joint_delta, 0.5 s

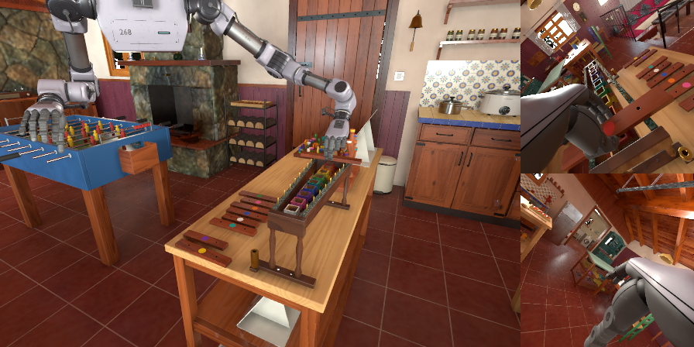R joints -43 6 139 0 -29 0, 330 -279 370, 50 -3 -87, 86 9 49, 96, tips 15 -12 123, 26 105 124, 5 106 125, -16 106 122, -40 102 103. L joints 1 55 63 96 -68 -84, 368 591 233, 0 -1 -100, -65 76 -1, 29, tips 15 -25 124, 22 -69 126, 5 -69 125, -12 -43 55, -28 -40 51. Torso joints 711. Base. Camera 1204 -38 574, -86 35 -38, 38 93 -1

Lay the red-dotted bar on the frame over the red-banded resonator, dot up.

R500500500500500500500t500500500r500500500 L523480466480492479485t502484496i499510498m500506497r500501501l500500500
